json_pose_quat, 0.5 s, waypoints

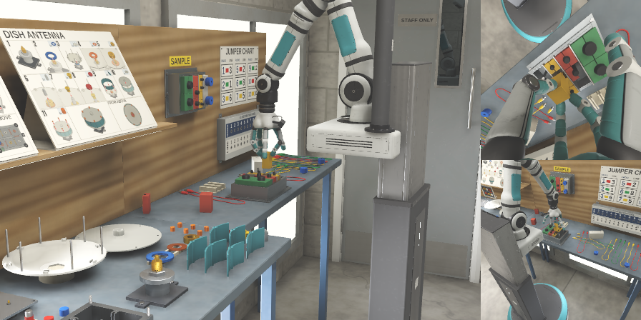R 410 -13 151, 0 0 -100, 100 7 0, 30, tips 0 -24 147, 97 -31 140, 13 18 147, -13 18 147, -98 -32 140. Base. Camera -515 1938 540, 46 -87 -19, -88 -47 0
{"arm": {"position": [0.410, -0.013, 0.151], "rotation": [0.002, -0.680, -0.733, -0.002], "gripper": 0.030, "thumb": [0.000, -0.024, 0.147], "index": [0.097, -0.031, 0.140], "middle": [0.013, 0.018, 0.147], "ring": [-0.013, 0.018, 0.147], "little": [-0.098, -0.032, 0.140]}, "base": [0.000, 0.000, 0.000]}

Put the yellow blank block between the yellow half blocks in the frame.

{"arm": {"position": [0.410, -0.016, 0.144], "rotation": [-0.001, -0.680, -0.733, 0.001], "gripper": 0.015, "thumb": [0.000, -0.018, 0.145], "middle": [0.012, 0.014, 0.145], "ring": [-0.013, 0.014, 0.146]}}
